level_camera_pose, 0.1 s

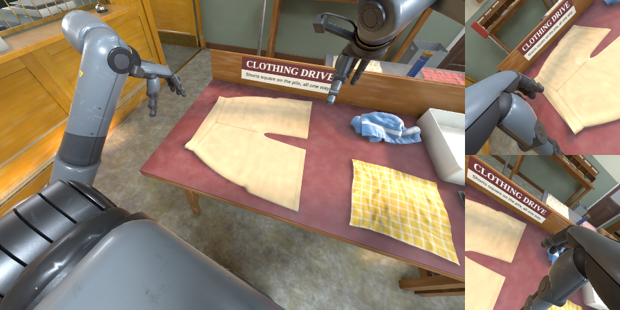R 264 255 426, 0 100 0, 51 0 86, 96, tips 17 -13 122, 29 106 124, 6 107 125, -18 107 121. L -192 322 464, 0 100 0, -51 0 -86, 96, tips 17 13 122, 29 -106 123, 6 -107 125, -18 -107 121. Base. Head 31 51. Camera 583, 0 78 63, 100 0 0
R566564357500600500551500586096t500500500i500500500m500500500r500500500 L452580366500600500449500414096t500500500i500500500m500500500r500500500 B500500500 E500500

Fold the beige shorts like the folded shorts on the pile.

B517500506
